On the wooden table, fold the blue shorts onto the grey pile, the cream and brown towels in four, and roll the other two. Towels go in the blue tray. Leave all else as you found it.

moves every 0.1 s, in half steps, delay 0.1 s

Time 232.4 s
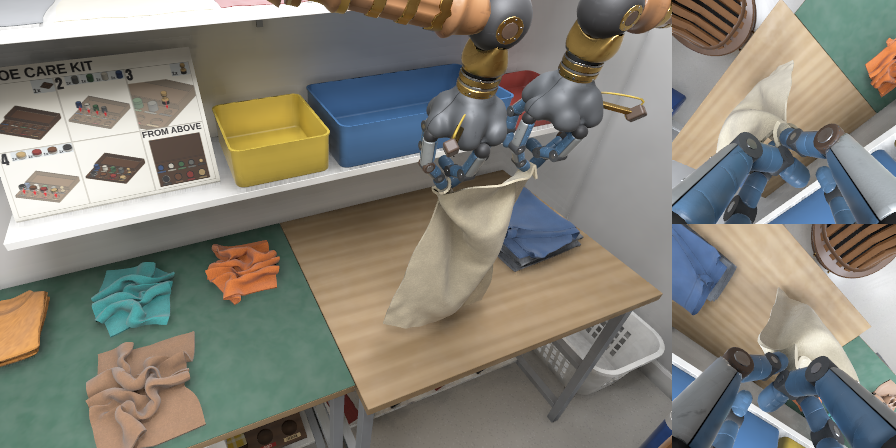C539 R596608427495599513406500465002t500493676i479500642m499514677r428500679e698539451 L552608411495599513406500465002t500507676i479500642m500486677r428500679e459510376

R504482484 L506484486497500500500
R504484484499500499500 L506484486497500500500
R506484483497500500500 L507484485496500499500
R506484486 L506484483
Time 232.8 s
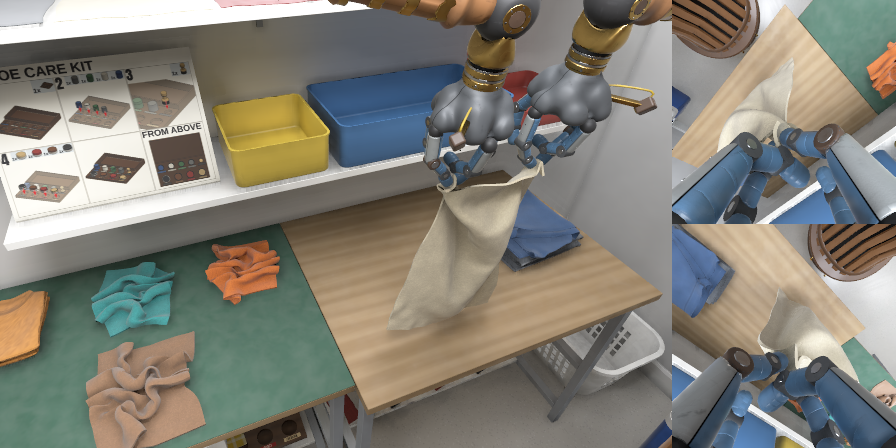C539 R597604424496599512406500465002t500493676i479500642m499514677r428500679e697538451 L553605408495599511406500465002t500507676i479500642m500486677r428500679e459508375

R506484486499500499500 L504482484
R504484484 L504484484499500499500
R503490489499500499500
L501496496
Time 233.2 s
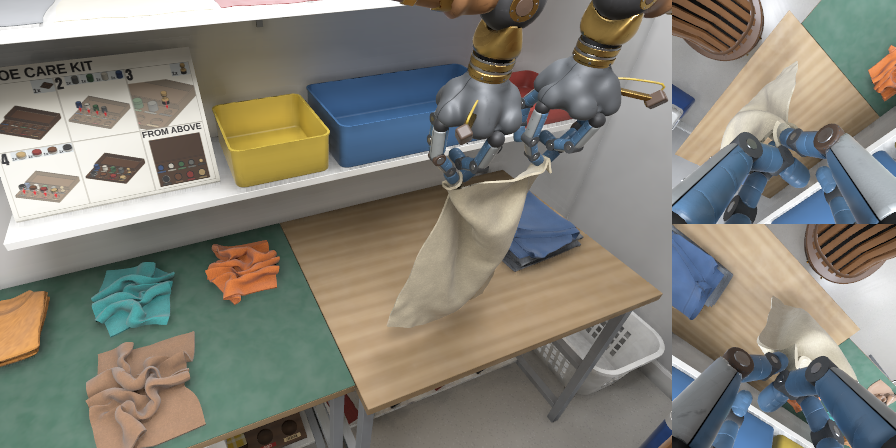C539 R598601421496599511406500465002t500493676i479500642m499514677r428500679e697538452 L554601405497599510406500465002t500507676i479500642m500486677r428500679e458507375

hold
hold
hold
hold
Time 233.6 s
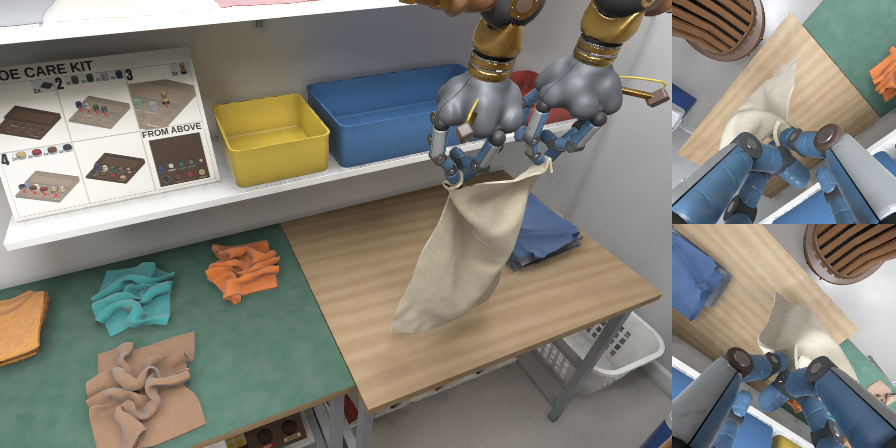C539 R598601421497599510406500465002t500493676i479500642m499514677r428500679e696538452 L554601405497599510406500465002t500507676i479500642m500486677r428500679e458507375

hold
hold
hold
hold
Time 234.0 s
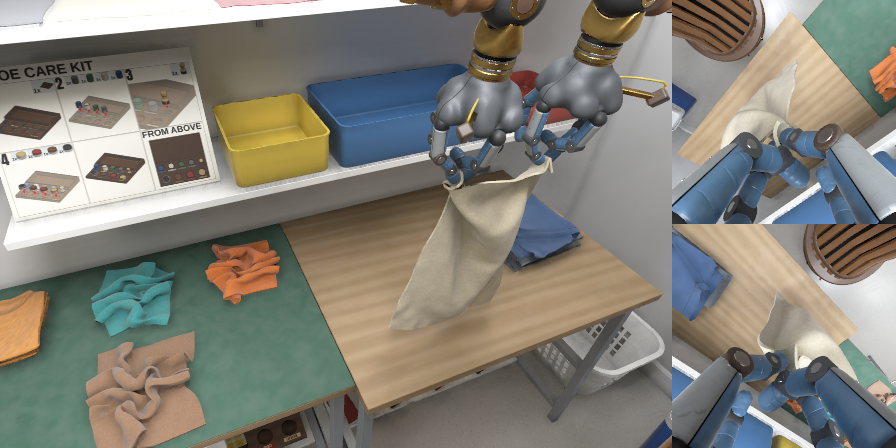C539 R598601421497599510406500465002t500493676i479500642m499514677r428500679e696538452 L554601405497599510406500465002t500507676i479500642m500486677r428500679e458507375

hold
hold
hold
hold
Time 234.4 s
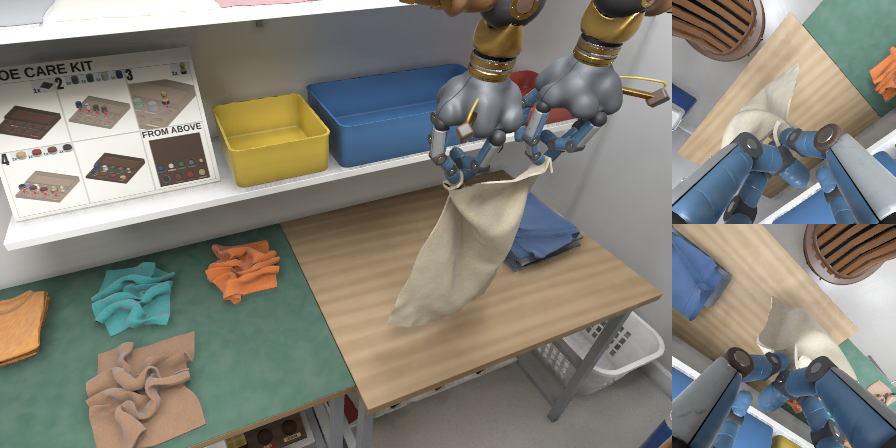C539 R598601421497599510406500465002t500493676i479500642m499514677r428500679e696538452 L554601405497599509406500465002t500507676i479500642m500486677r428500679e458507375

hold
hold
hold
hold
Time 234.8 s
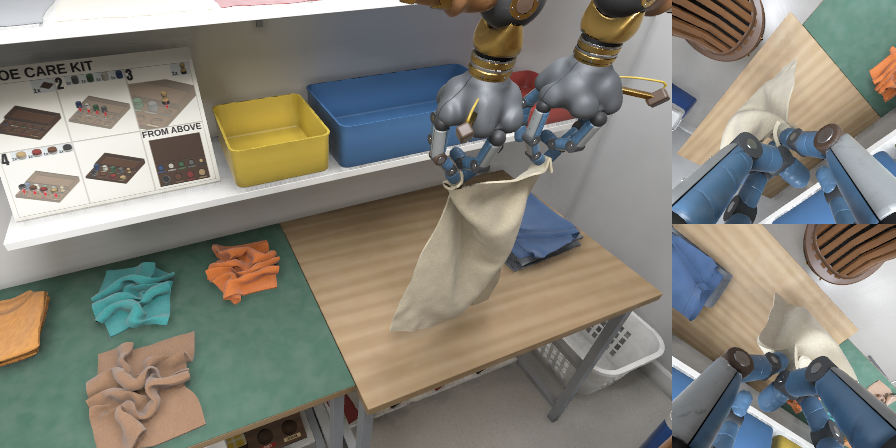C539 R598601421497599510406500465002t500493676i479500642m499514677r428500679e696538452 L554601405497599510406500465002t500507676i479500642m500486677r428500679e458507375

hold
hold
hold
hold
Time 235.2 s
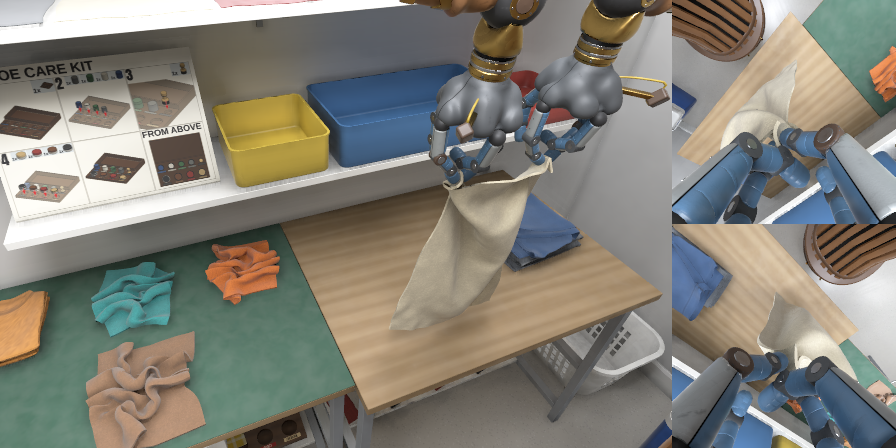C539 R598601421497599510406500465002t500493676i479500642m499514677r428500679e696538452 L554601405497599510406500465002t500507677i479500642m500486677r428500679e458507375

hold
hold
hold
hold
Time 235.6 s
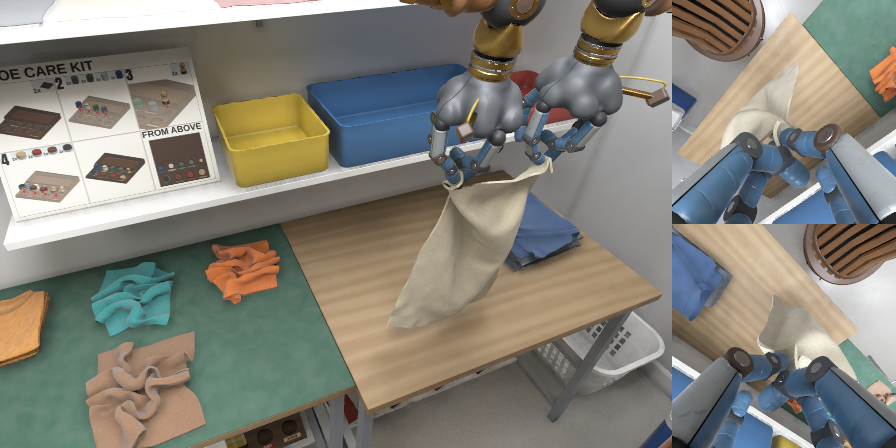C539 R598601421497599510406500465002t500493676i479500642m499514677r428500679e696538452 L554601405497599510406500465002t500507677i479500642m500486677r428500679e458507375

hold
hold
hold
hold
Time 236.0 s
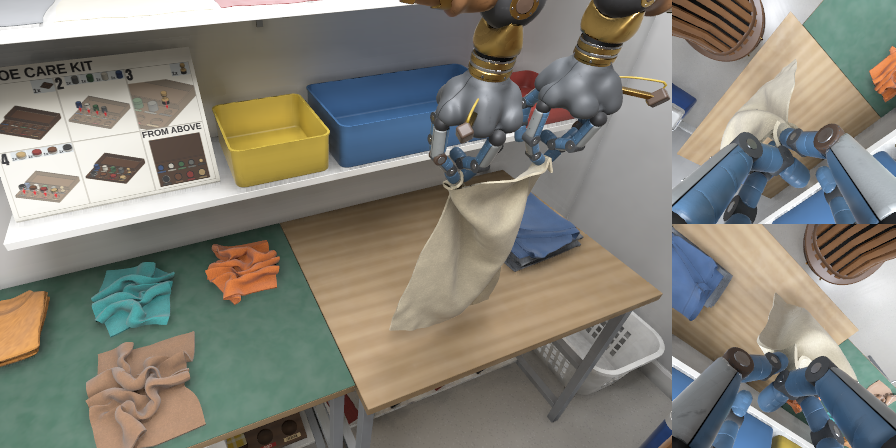C539 R598601421497599510406500465002t500493676i479500642m499514677r428500679e696538452 L554601405497599510406500465002t500507677i479500642m500486677r428500679e458507375

hold
hold
hold
hold
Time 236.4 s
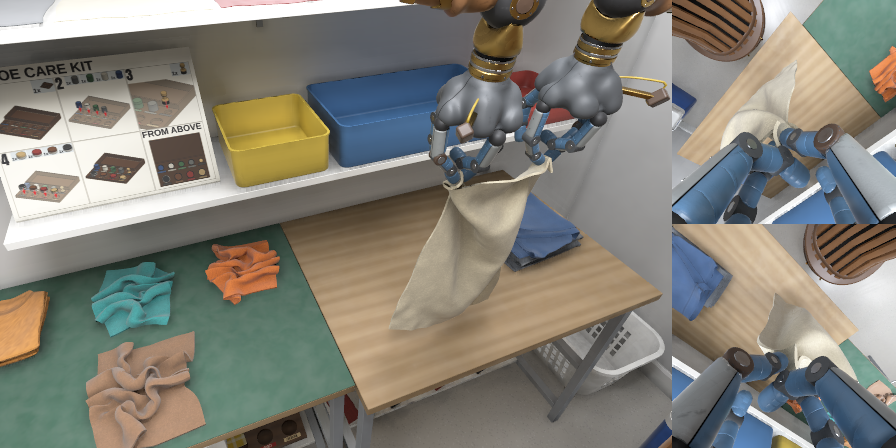C539 R598601421497599510406500465002t500493676i479500642m499514677r428500679e696538452 L554601405497599510406500465002t500507676i479500642m500486677r428500679e458507375

hold
hold
hold
hold
hold
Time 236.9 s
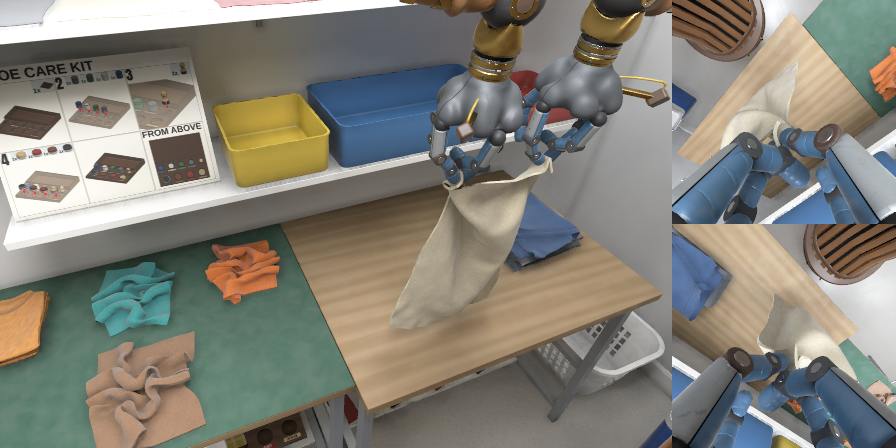C539 R598601421497599510406500465002t500493676i479500642m499514677r428500679e696538452 L554601405497599510406500465002t500507676i479500642m500486677r428500679e458507375

hold
hold
R504506493 L500506492
R509512489 L499514487
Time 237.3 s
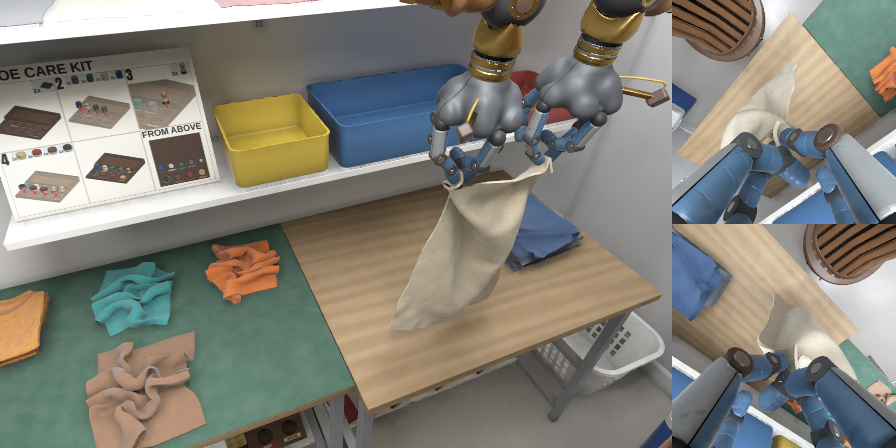C539 R598601421497599510406500465002t500493676i479500642m499514677r428500679e696538452 L554601405497599510406500465002t500507676i479500642m500486677r428500679e458507375

R511514489 L500516486
R509514492 L500514486
R501516501501500501500 L497516497501500501500
R496518513 L494518511e503502503
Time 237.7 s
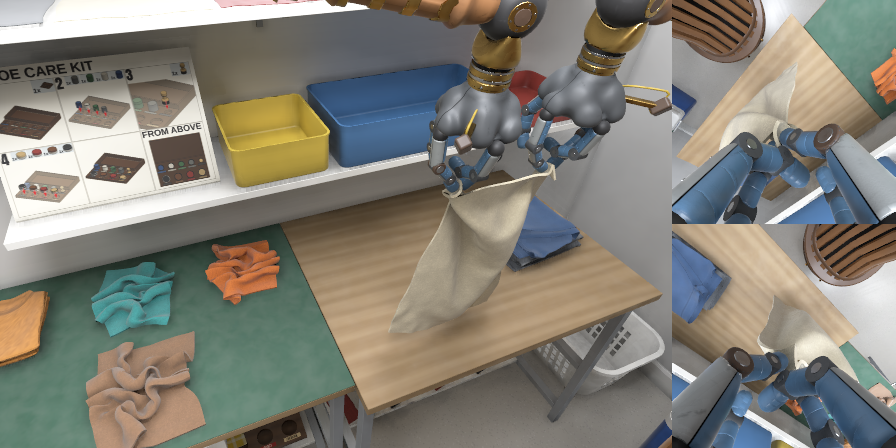C539 R600604420497599510406500465002t500493676i479500642m499514677r428500679e698539450 L554604402497599510406500465002t500507676i479500642m500486677r428500679e458509374

R496518518503500500500 L494518520503500500500e503500503
R494518520504500501500 L494516520504500501500
R493516518 L493516518504500501500
R494516517504500501500 L493518515
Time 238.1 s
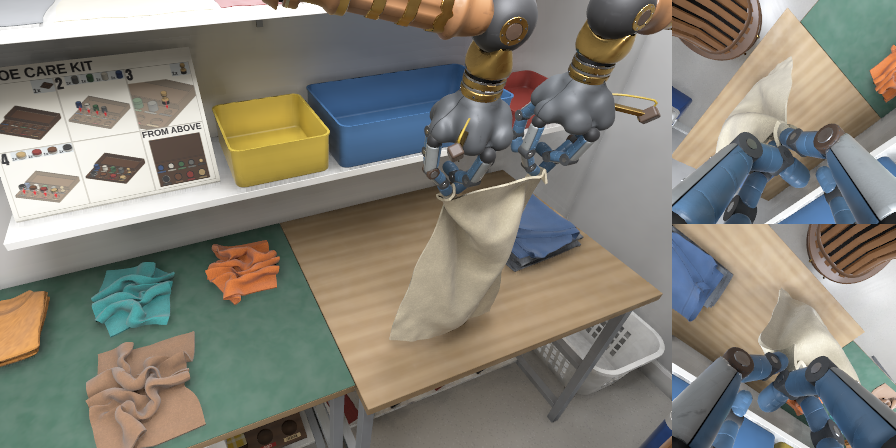C539 R598608424496599512406500465002t500493676i479500642m499514677r428500679e699540450 L552609406496599511406500465002t500507676i479500642m500486677r428500679e459510374

R493518518 L491520517504500501500
R491522520504500501500 L493522521506500503500
R491524523506500503500 L491522523504500501500
R493524524506500503500 L491522523504500501500
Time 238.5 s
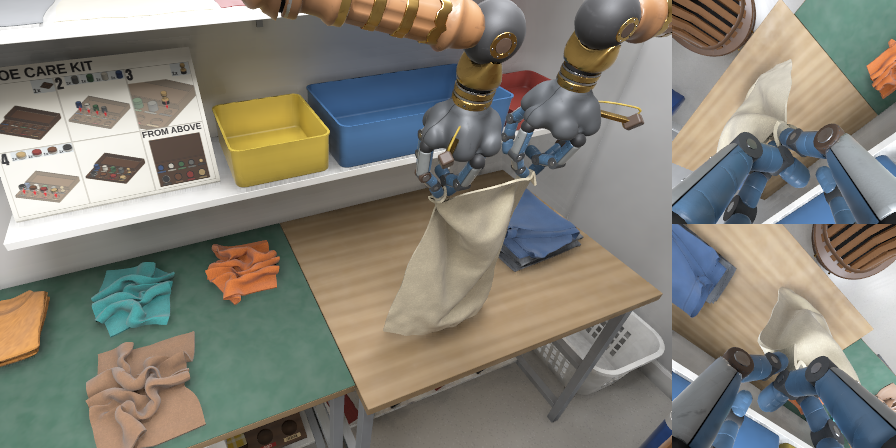C539 R596613429495599514406501465002t500493676i479500642m499514677r428500679e699541450 L550613411495599514406500465002t500507676i479500642m500486677r428500679e459513374

R493524524504500501500 L491524523504500501500
R491522523504500501500 L491524523507500502500
R491522523506500503500 L491522523
R493522521506500503500 L491522523504500501500
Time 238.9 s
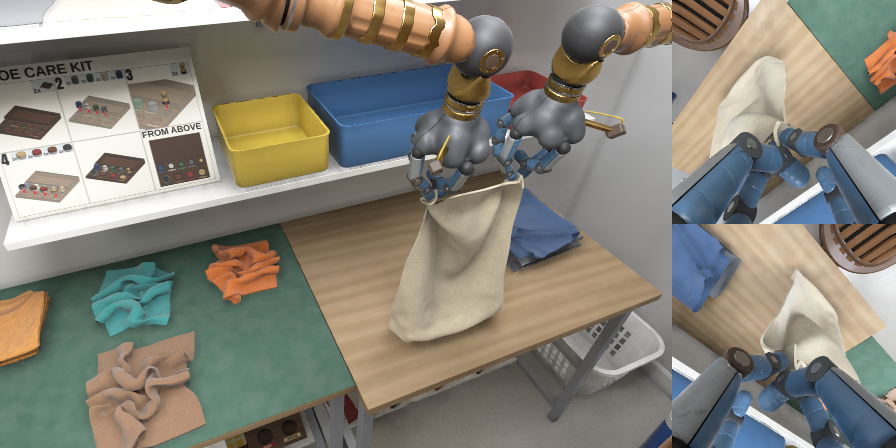C539 R594619435494598517406500465002t500493676i479500642m499514677r428500679e698542449 L548619417494598517406500465002t500507676i479500642m500486677r428500679e460515374

R491524520506500503500 L491524520506500503500
R493526518506500503500 L493526518508500503500
R493526518508500503500 L494526520508500503500e507512504
R493526518508500503500 L494526520508500503500e508512506
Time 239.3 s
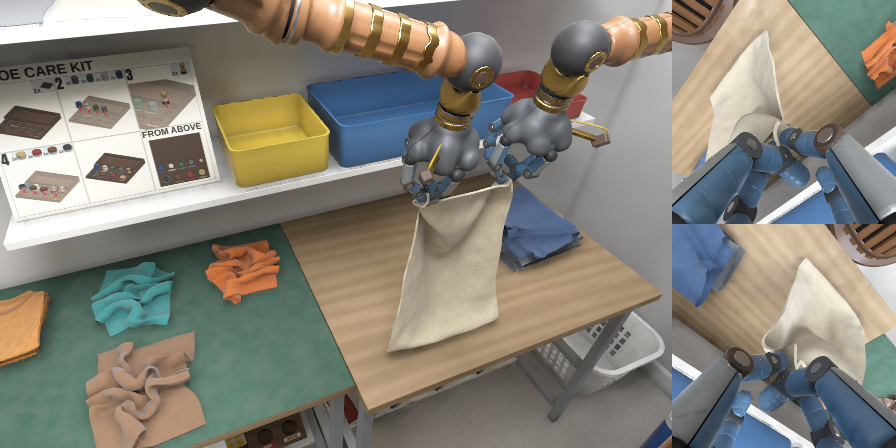C539 R592625440492597521406500465002t500493676i479500642m499514677r428500679e698543449 L546625423492597521406500465002t500507676i479500642m500486677r428500679e461518374

R494528520508500503500 L493526518508500503500e507518502
R493526521507500504500 L493526518507500502500e506518500
R493524521507500504500 L493526518507500502500e507516502
R493526518508500503500 L491526520508500503500e508516503
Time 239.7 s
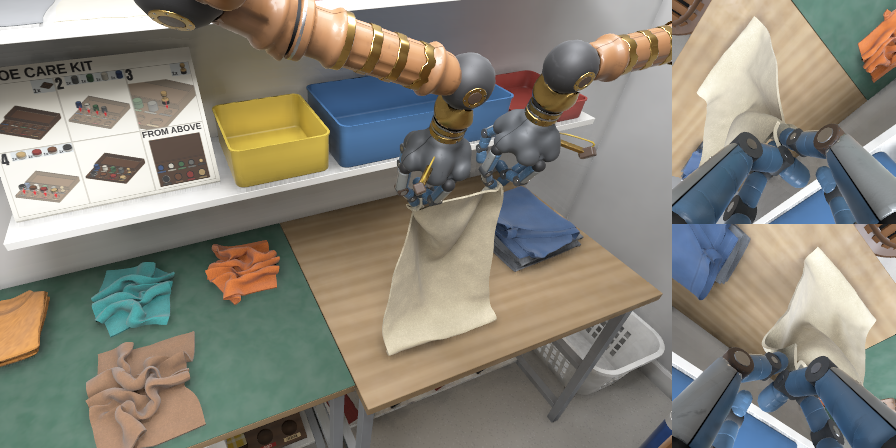C539 R590631445490596527406500465002t500493676i479500642m499514677r428500679e697545448 L544631428490596526406500465002t500507676i479500642m500486677r428500679e462522375

R494528517507500502500 L493526518508500503500
R493526518506500503500 L493526518508500503500
R491526520508500503500 L494526520507500502500
R493526518508500503500 L493526521507500502500
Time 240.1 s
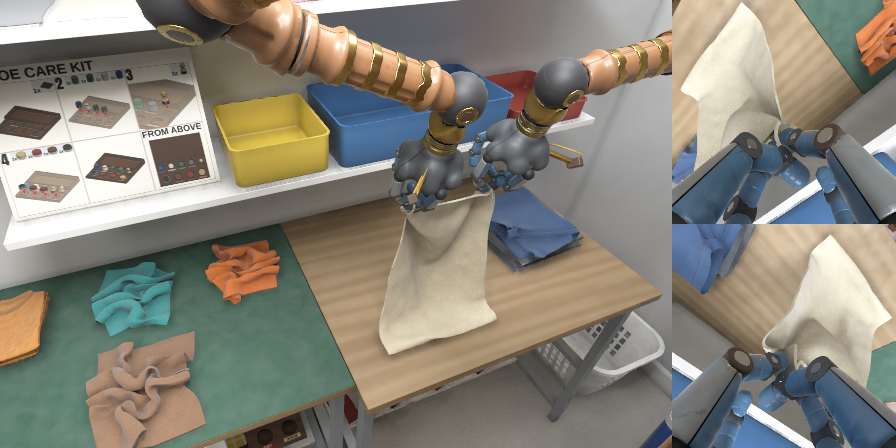C539 R588637450488594531406500465002t500493676i479500642m499514677r428500679e696548447 L542638433488594532406500465002t500507676i479500642m500486677r428500679e464526375

R494526520507500504500 L493526518508500503500
R494526520507500504500e493506498 L491526517508500503500
R493526518508500503500 L493526518508500503500
R494524517507500502500 L493524518507500502500
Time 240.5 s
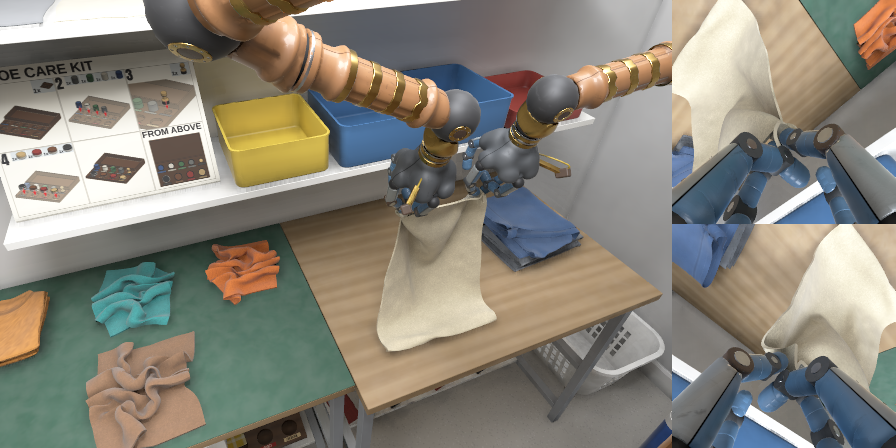C539 R586644456486592536406500465002t500493676i479500642m499514677r428500679e695550446 L540644438487592536406500465002t500507676i479500642m500486677r428500679e466530375

R496514510504500501500 L496514510504500501500
hold
hold
hold
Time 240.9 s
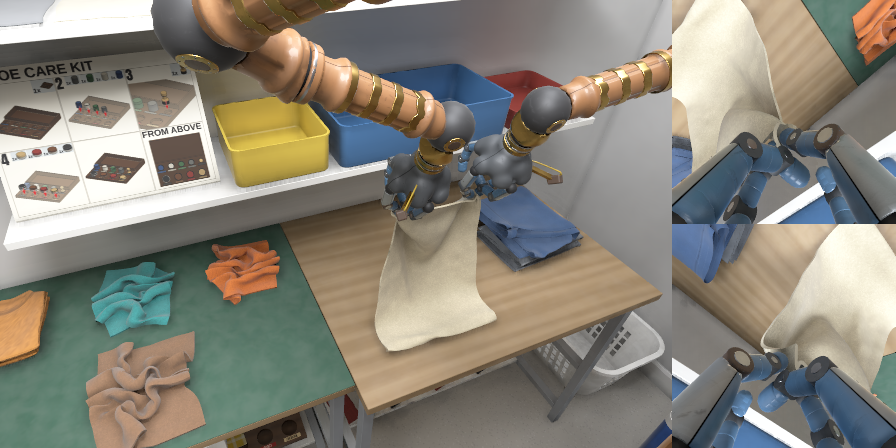C539 R585647459486591539406500465002t500493676i479500642m499514677r428500679e693551445 L539647441485591539406500465002t500507676i479500642m500486677r428500679e467533375

hold
hold
hold
R504488490497500500500 L504490490497500500500
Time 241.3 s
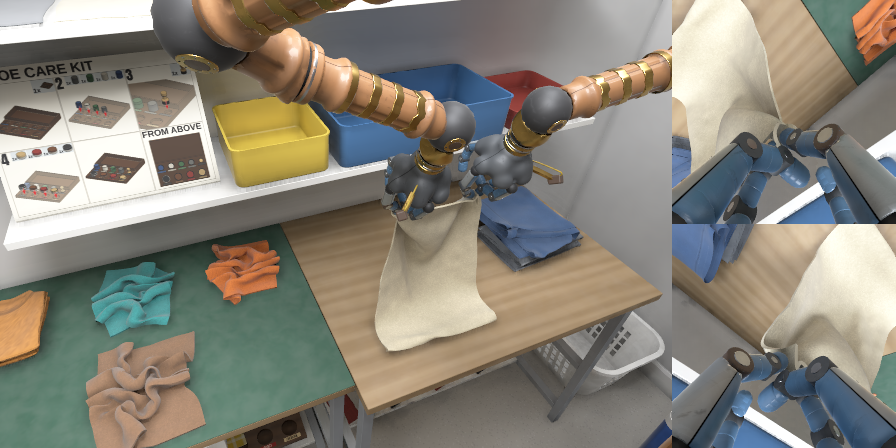C539 R585647458485591540406500465002t500493676i479500642m499514677r428500679e693551445 L539647441485591539406500465002t500507676i479500642m500486677r428500679e467533375

R507478482496500499500 L507480482496500499500
R509474480496500499500 L507474479494500497500
R507476479494500497500 L507476479494500497500
R507476479494500497500 L507476479494500497500e496478507
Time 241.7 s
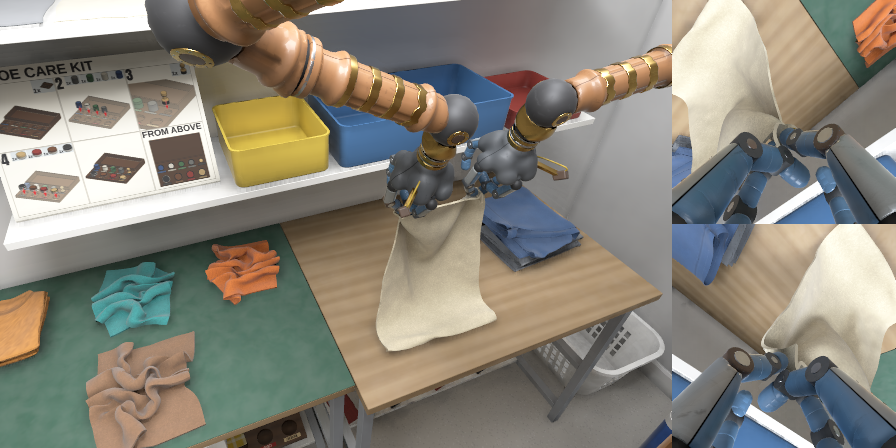C539 R586644456486592537406500465002t500493676i479500642m499514677r428500679e695550446 L540644438486592537406500465002t500507676i479500642m500486677r428500679e466531374

R507478479494500497500 L504476482494498500500
R507478482494500497500 L506476480494500500500
R509476483494500497500 L509476480494500497500
R509476480496500499500 L506476480494500497500
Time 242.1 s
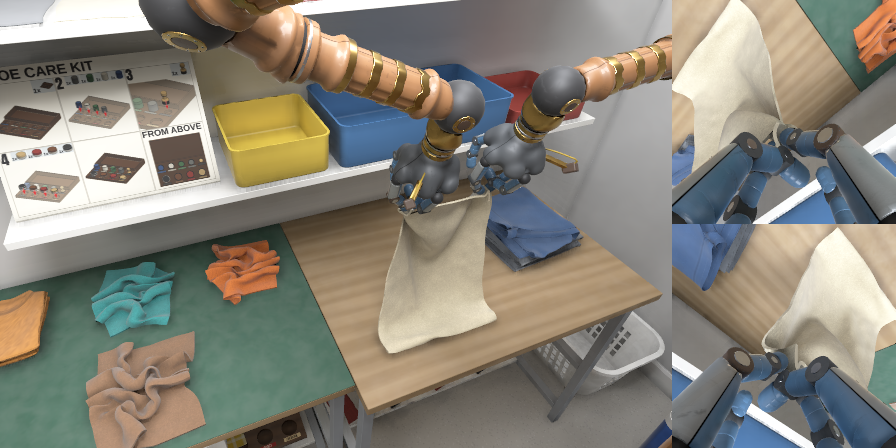C539 R588639451488594533406500465002t500493676i479500642m499514677r428500679e696548447 L541639434487594533406500465002t500507676i479500642m500486677r428500679e464527375

R507476479496500499500 L506476480493500498500
R507476479494500497500 L507476479493500498500
R509476480494500497500 L507476479494500497500
R507476482493500498500 L506478480496500499500
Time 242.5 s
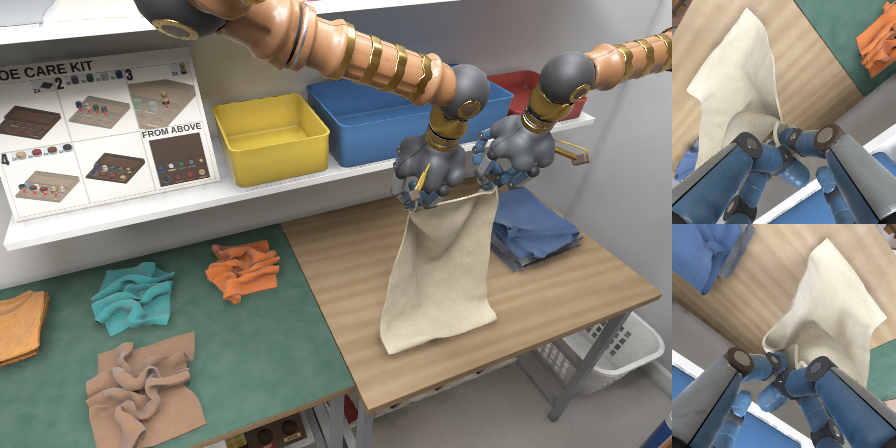C539 R590634447489595530406500465002t500493676i479500642m499514677r428500679e697546447 L543634430489595529406500465002t500507676i479500642m500486677r428500679e463523375

R507476482494500497500 L506478480494500500500
R509478480494500497500 L506476480493500498500
R509478480494500497500 L507476479494500497500
R509476480494500497500 L507476479494500497500
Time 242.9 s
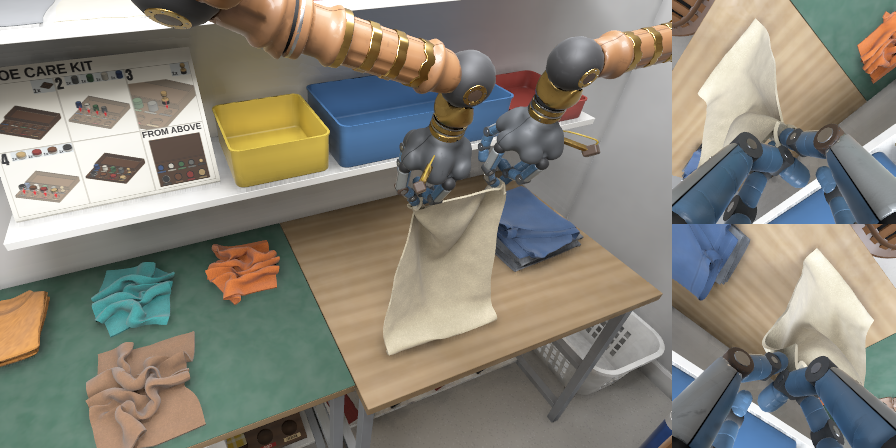C539 R591629443490596525406500465002t500493676i479500642m499514677r428500679e698544448 L544629426491596525406500465002t500507676i479500642m500486677r428500679e461520374

R507476479494500497500 L506476480494500497500
R506476480494500497500 L506476480494500500500
R507476479494500497500 L506478480494500500500e498480507
R507478479496500499500 L509478480494500497500
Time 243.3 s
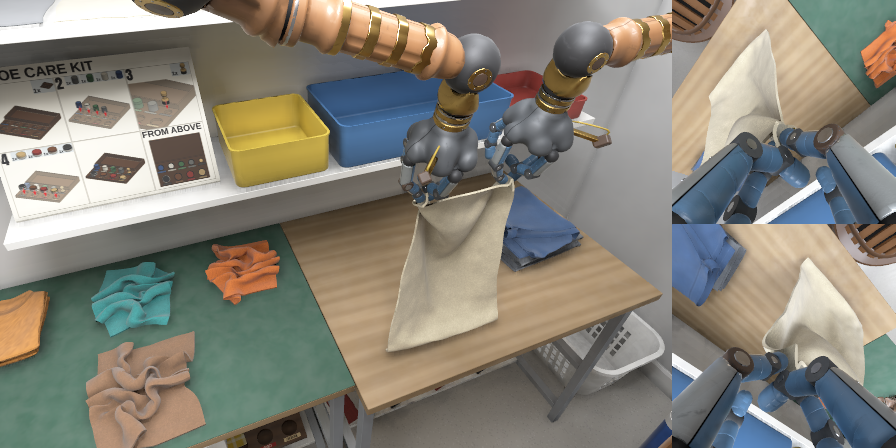C539 R593623439492597521406500465002t500493676i479500642m499514677r428500679e699543449 L546624422492597521406500465002t500507676i479500642m500486677r428500679e460518374

R509480480496500499500 L509478477
R509480477496500499500e500490506 L509478477496500499500
R509478477496500499500 L507480476494500500500
R509478477496500499500 L507480476494500500500
